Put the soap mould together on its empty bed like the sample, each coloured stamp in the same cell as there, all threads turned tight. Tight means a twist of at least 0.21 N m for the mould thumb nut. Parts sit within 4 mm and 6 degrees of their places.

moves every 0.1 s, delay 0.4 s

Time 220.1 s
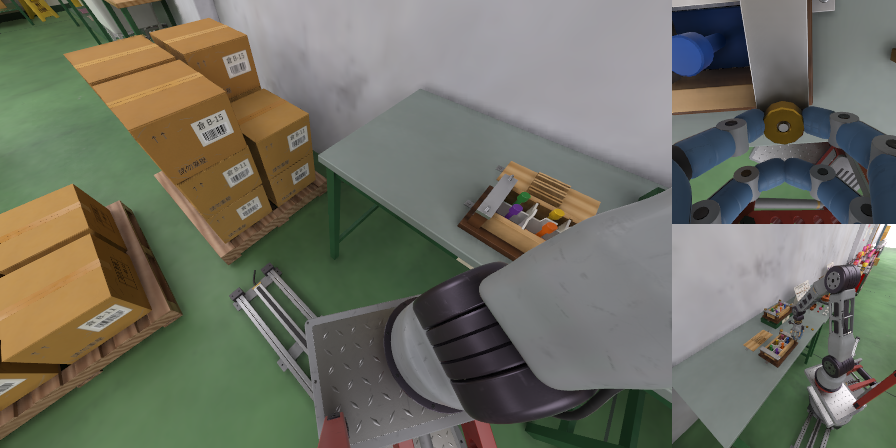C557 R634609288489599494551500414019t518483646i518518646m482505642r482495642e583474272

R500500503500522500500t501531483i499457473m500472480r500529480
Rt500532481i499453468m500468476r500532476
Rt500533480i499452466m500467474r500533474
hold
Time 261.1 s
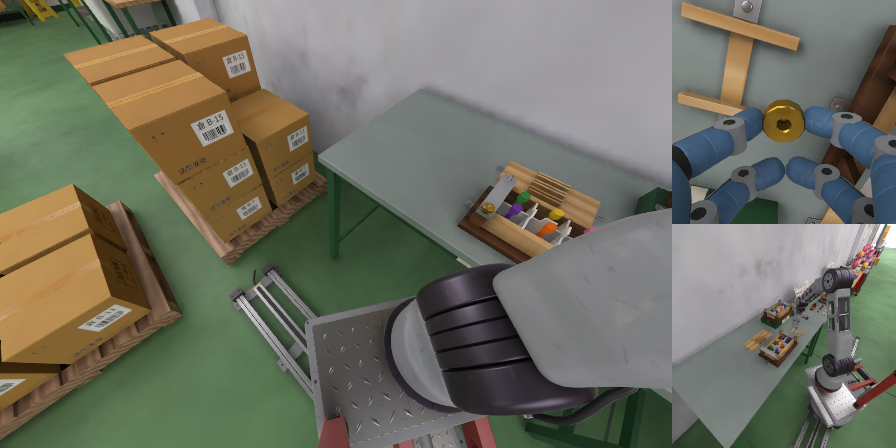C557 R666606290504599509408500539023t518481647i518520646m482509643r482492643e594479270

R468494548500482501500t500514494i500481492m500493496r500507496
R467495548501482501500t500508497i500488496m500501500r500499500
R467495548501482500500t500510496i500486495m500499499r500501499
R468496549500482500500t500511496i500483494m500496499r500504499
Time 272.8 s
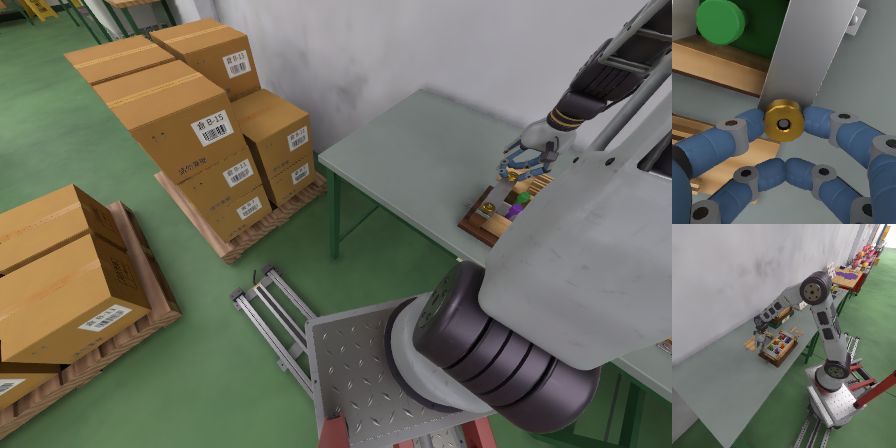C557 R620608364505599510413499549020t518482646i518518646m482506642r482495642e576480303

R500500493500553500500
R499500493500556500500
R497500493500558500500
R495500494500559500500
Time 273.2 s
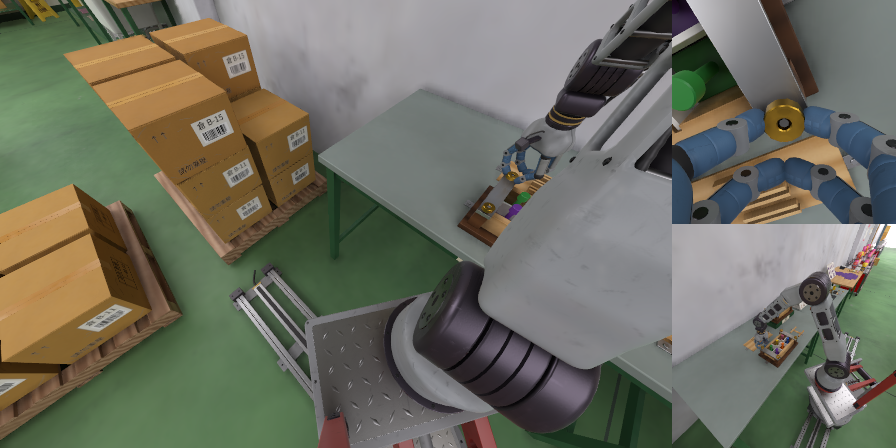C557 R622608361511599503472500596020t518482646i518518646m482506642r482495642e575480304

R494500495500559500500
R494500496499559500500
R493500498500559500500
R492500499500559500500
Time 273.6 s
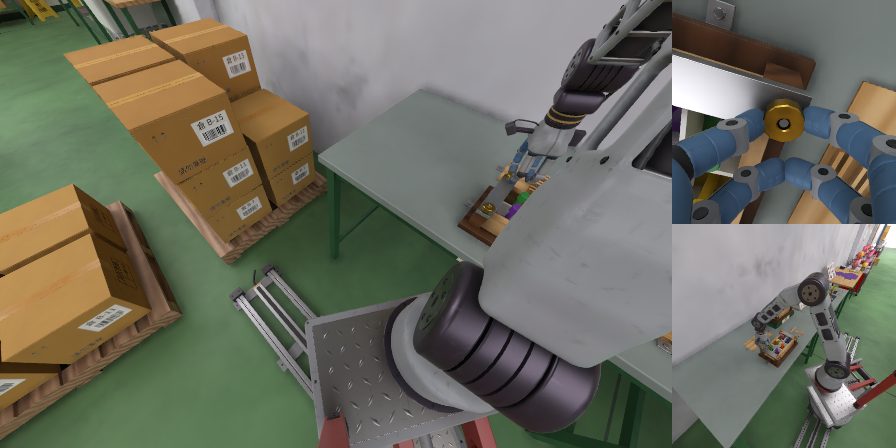C557 R621608358510599493551501586020t518482646i518518646m482506642r482495642e576481305

R492500501500559500500
R493500503500559500500
R494500504500559500500
R495500505500558500500
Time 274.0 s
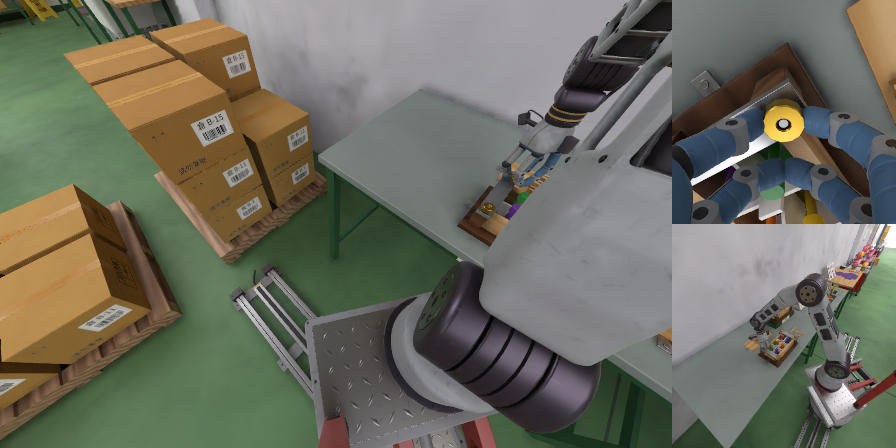C557 R618608356500599487600500503020t518482646i518518646m482506642r482495642e577483306

R496500506500558500500
R498500507500559500500
R499500508500559500500
R501500507500559500500
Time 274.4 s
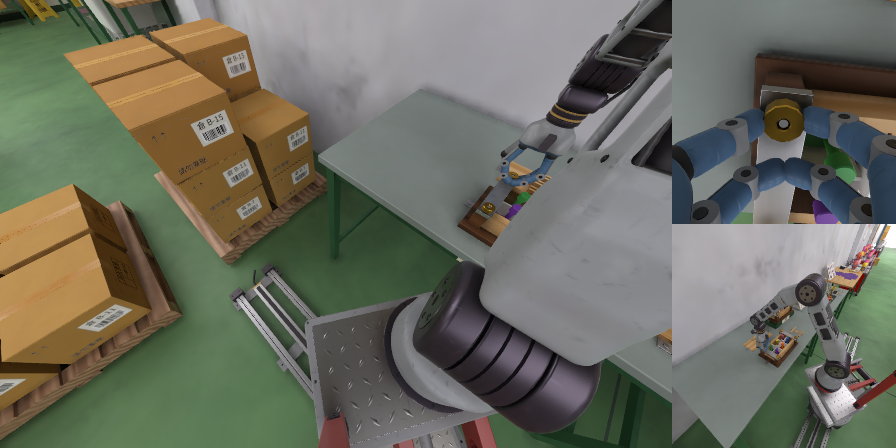C557 R615608357491599490574500432020t518482646i518518646m482506642r482495642e578483306

R502500507500556500500
R502500504500536500500
R501500501500514500500
R500500500
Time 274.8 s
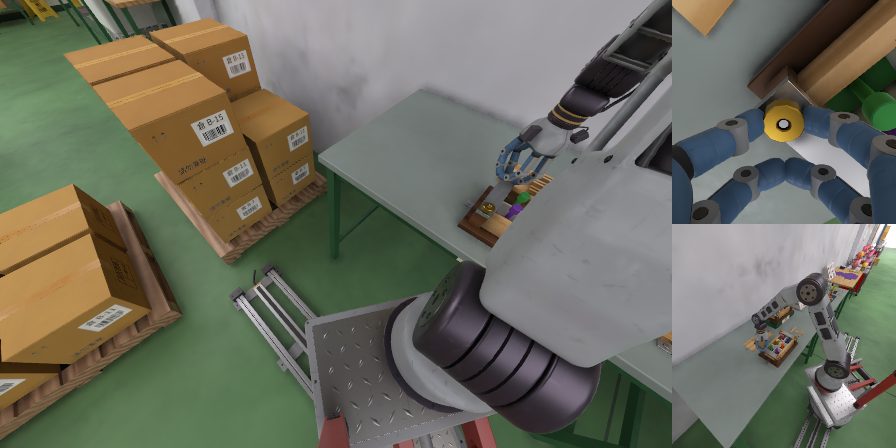C557 R614609360487599500495499400020t518482646i518518646m482506642r482495642e579482305

hold
Rt501514495i499479492m500491496r500510496
Rt500506498i500492497m500496498r500504498
R500500500500499500500t500499500i500500501m500501500r500500499
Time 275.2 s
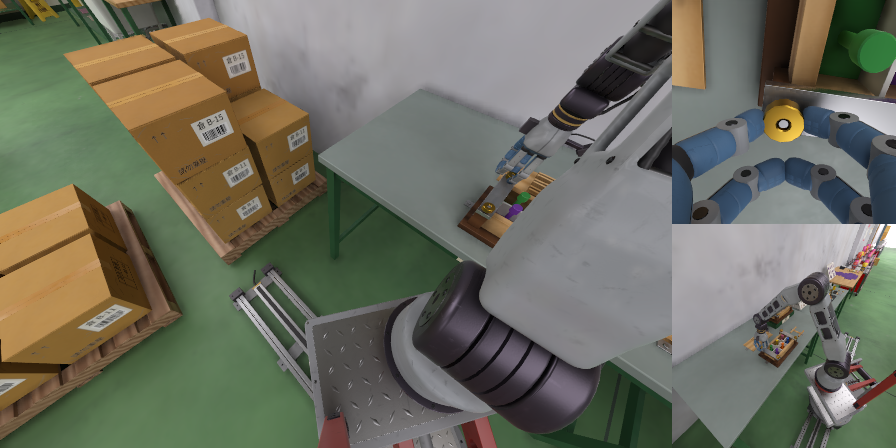C557 R614609362489599506443499418020t518482646i518518646m482506642r482495642e578482304

R500500500500498500500i500501500r500499500
R500500500500497500500t500499500m500501500
R499500499500492500500i500501499r500499500
R499500498500484500500t500498500i500502500m500502500r500498500
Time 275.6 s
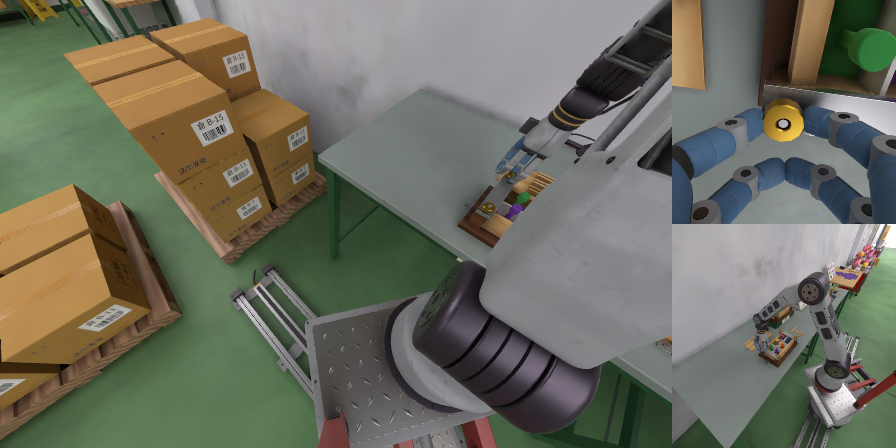C557 R614608362489599506444499417022t518481647i518519647m482506642r482494642e578482304

R499500496500468500500t500494499i500506499m500509501r500490501
R499500494500452500500t500492500i500506500m500514503r500486503
R499500493500444500500t500495500m500514503r500486503
R501500492500442500500t500499500i500501500m500510502r500490502
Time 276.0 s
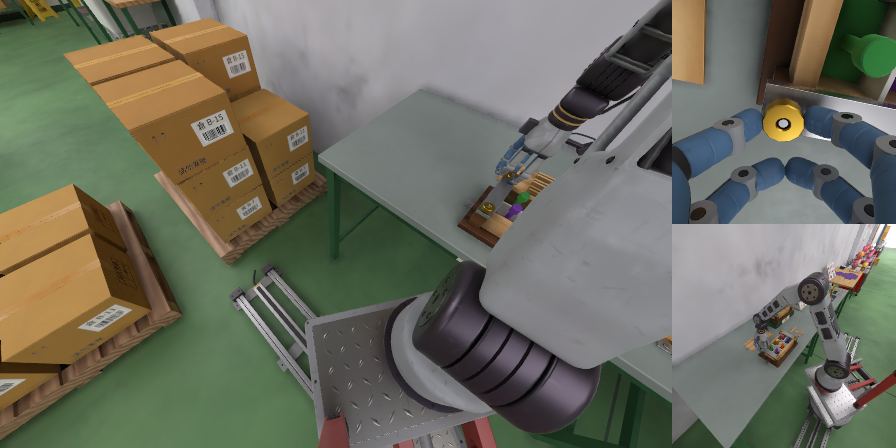C557 R614608362489599505452499412025t518480647i518521647m482508643r482492643e578482304

R503500492500442500500m500506501r500494501
R504500493500442500500i500499500m500503501r500497501
R505500495500442500500m500502501r500498501
R506500497500442500500
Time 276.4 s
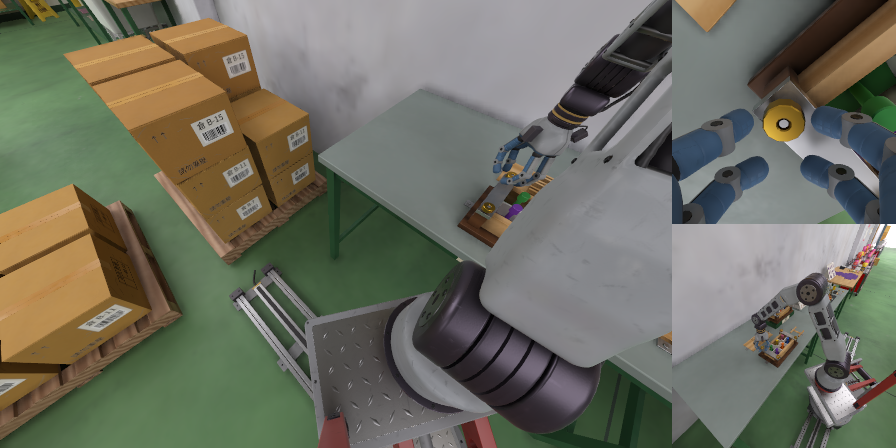C557 R614608359487599497521500402038t518473647i518526646m482521645r482479645e579482305

R507500498500442500500
R508500499500442500500
R508500501500442500500
R507500502500442500500
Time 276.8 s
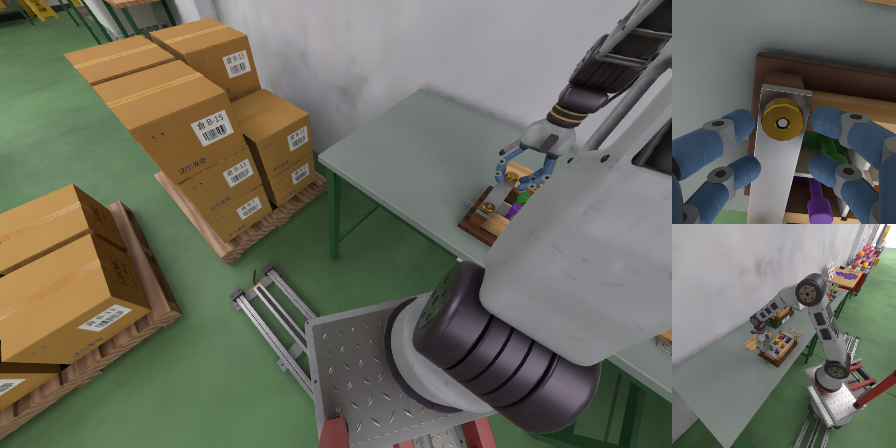C557 R616608356495599488593500464036t518474646i518525646m482525646r482475646e578483306

R506500504500442500500
R506500505500442500500
R504500507500441500500
R503500507500442500500
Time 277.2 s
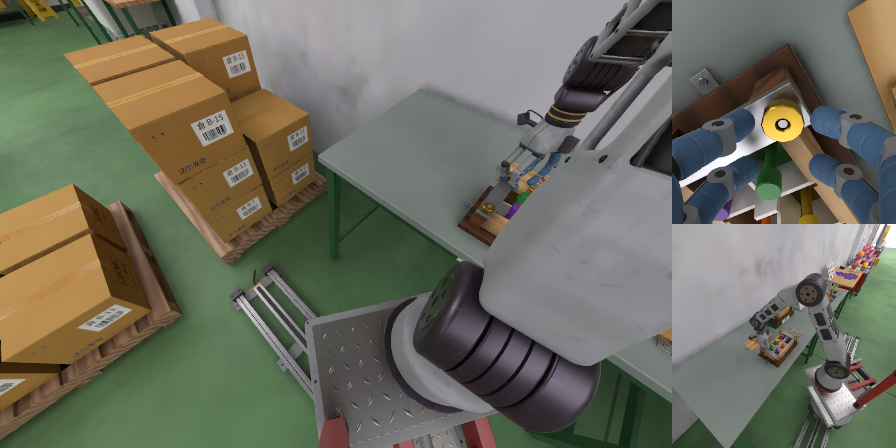C557 R620608356505599489587501548036t518474646i518525646m482525647r482475646e576482306

R501500507500444500500
R500500507500446500500
R498500506500447500500
R497500506500448500500
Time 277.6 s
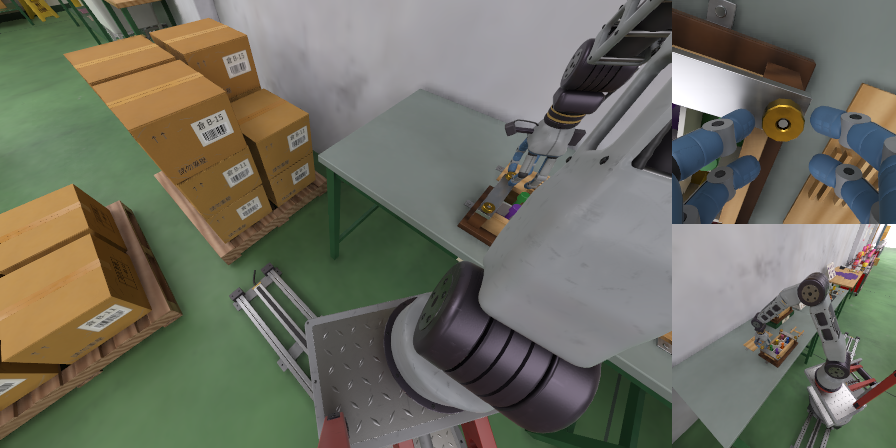C557 R622609359512599497519501598036t518474646i518525646m482525647r482475646e575481305

R496500505500449500500
R495500504500450500500
R495500504500450500500
R494500503500449500500
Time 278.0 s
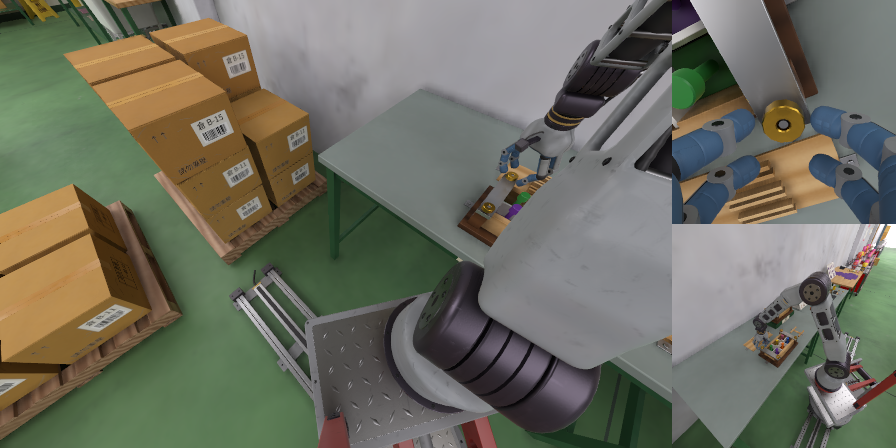C557 R621609362510599505451500587036t518474646i518525646m482525647r482475646e575480303

R493500501500448500500
R493500499500447500500
R493500499500447501500
R495500499500461501500
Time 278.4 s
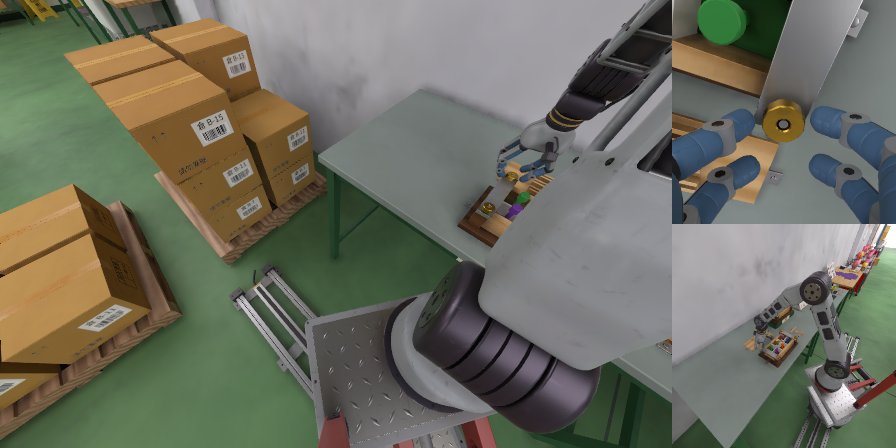C557 R619609364503599511405500530036t518474646i518525646m482525647r482475646e576480303

R498500499500483500500
hold
R500500500
hold
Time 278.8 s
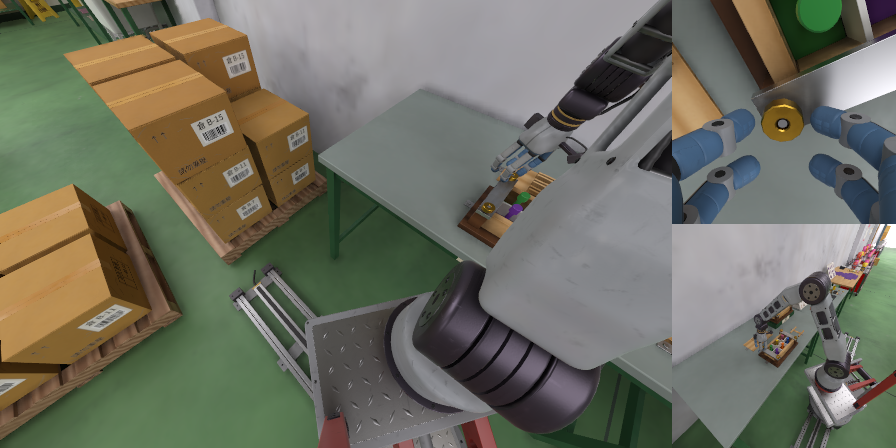C557 R616608364494599510410499455036t518474646i518525646m482525647r482475646e577481303

Rt501504500i500496500m500496500r500504500
R500500500500501500500t501507500i500493500m500492500r500507500
Rt500510500i500490500m500493500r500510500
R500500500500501500500t500504500i500496500m500495500r500505500
R500500500500502500500t500499500i500501500m500495500r500505500
R500501500500502500500t500505498i500492497m500493498r500505498
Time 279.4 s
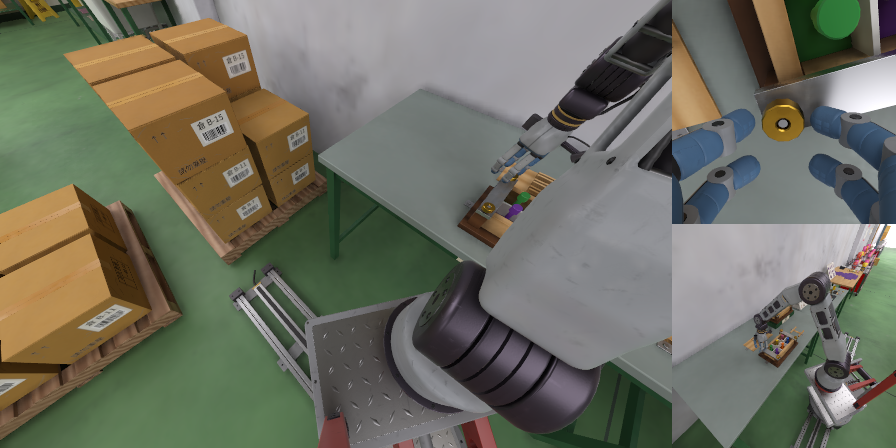C557 R616608364493599510414499449035t518474646i518525646m482525647r482475646e578481303

R501501501500508500500t500513496i500482494m500485494r500514494
R503500501500517500500t500519492i500474489m500479489r500521489
R504500501500531500500t500518493r500518491
R506500501500544500500t500518493i500474489m500488494r500513494
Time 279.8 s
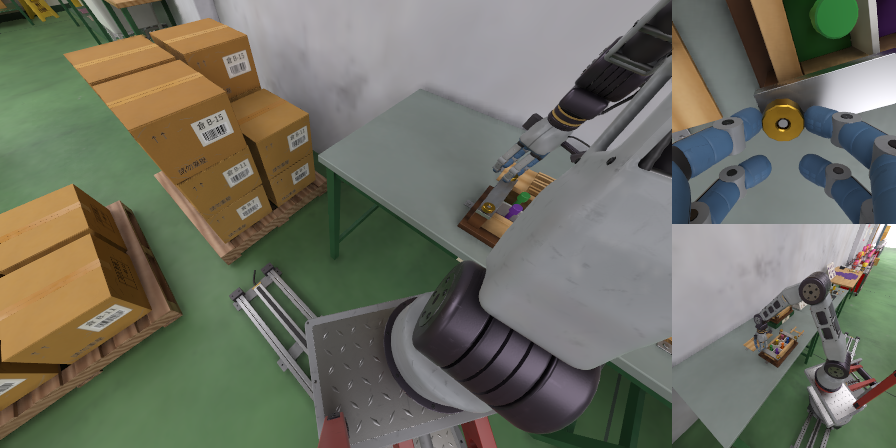C557 R616608364493599510413499451026t519479647i518521647m482517647r482484647e577481303

R507500500500550500500r500512495
R507500499500551500500
R506500498500551500500
R506500496500550500500
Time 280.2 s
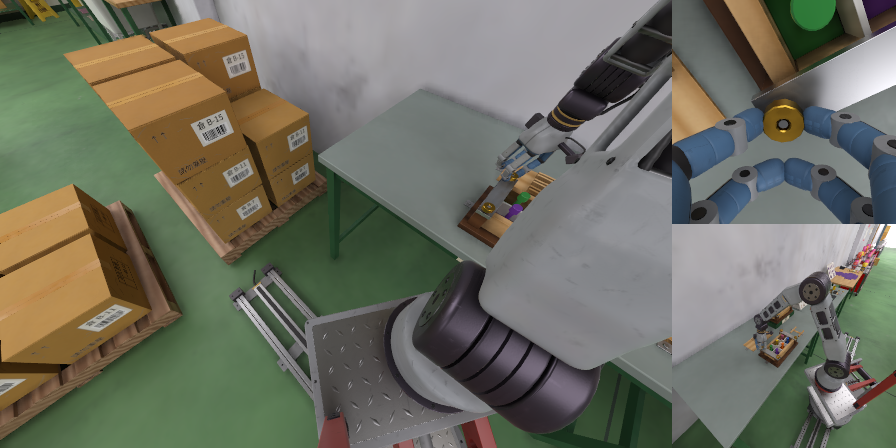C557 R617609364496599511403499475021t518482646i518519646m482505641r482494641e577481303

R505500496500550500500
R504500495499551500500
R503500494499553500500
R502500493500554500500
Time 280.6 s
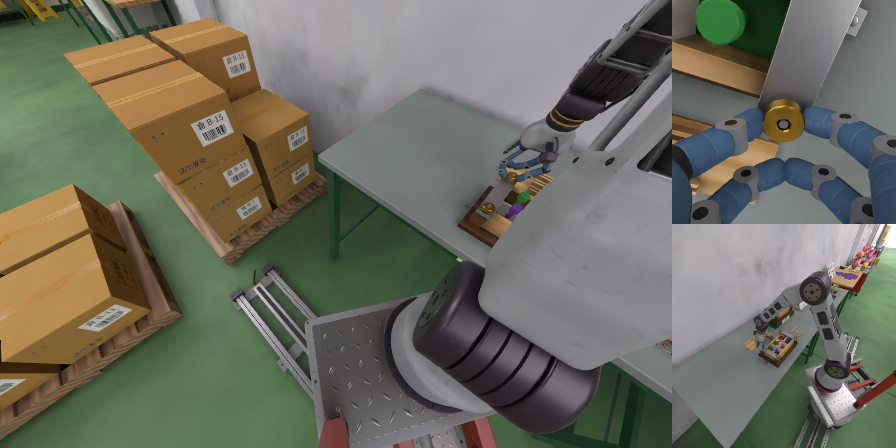C557 R620609364505599510412499548021t518482646i518519646m482506642r482495642e576480303

R501500493500555500500
R499500493500556500500
R497500493500557499500
R496500494500557499500
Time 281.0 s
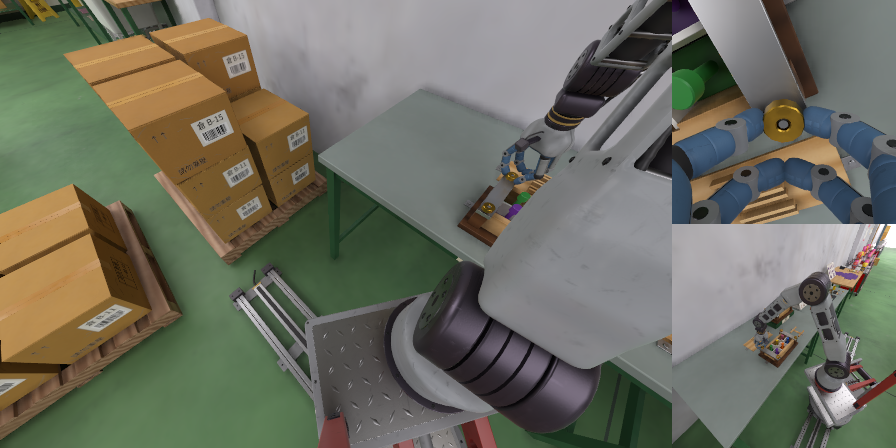C557 R622609361511599503470501595021t518482646i518519646m482506642r482495642e575481304

R495500494500558500500
R494500496500558500500
R493500497500558500500
R492500499500558500500
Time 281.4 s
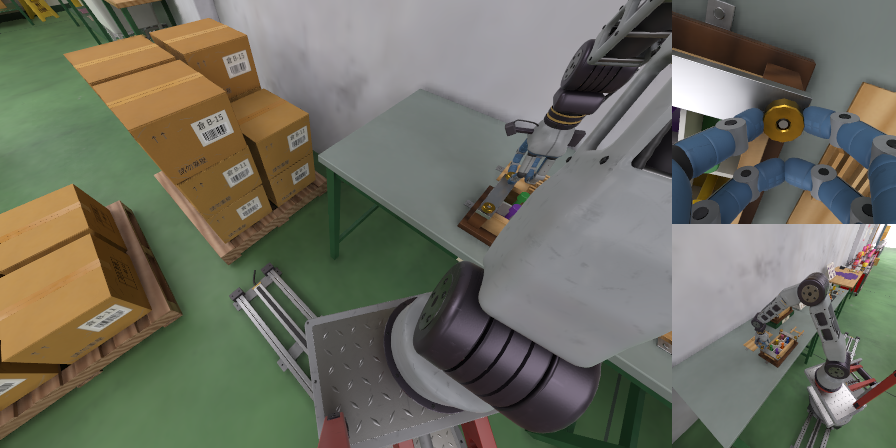C557 R621609357510599492560501580021t518482646i518519646m482506642r482495642e576482306

R492500501500558500500
R493500502500558500500
R494500504500558500500
R495500505500558500500
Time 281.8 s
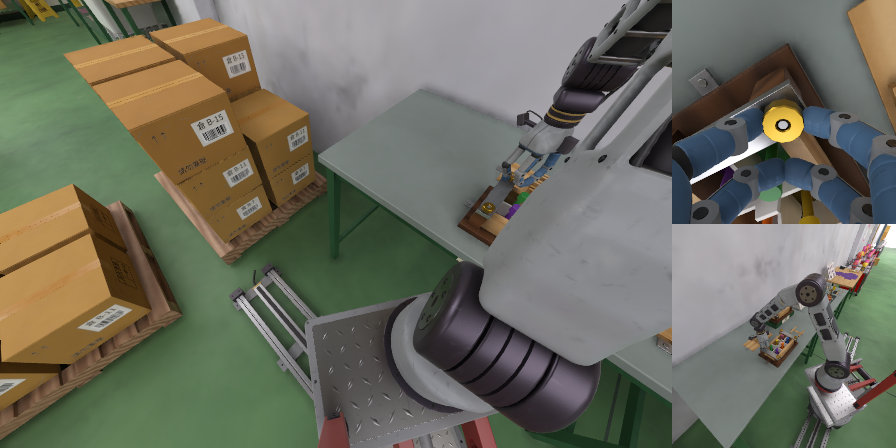C557 R618609356500599487600500506021t518482646i518519646m482506642r482495642e577483307

R495500506500557500500
R497500507500557500500
R499500508500558500500i499475489
R500500508500558500500i499475489
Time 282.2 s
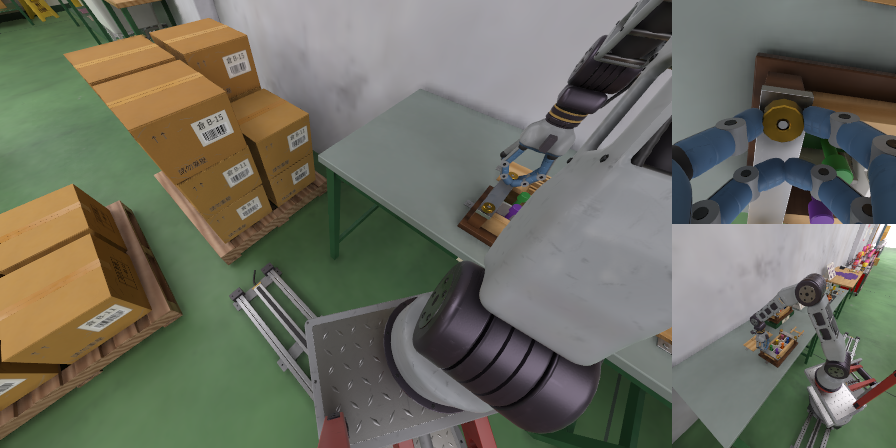C557 R615609357491599491569500428021t518482646i518518646m482506642r482495642e579483306

R502500507500557500500i499474489
R502500505500543500500i499475489
R501500503500520500500i498475489
Ri498475489
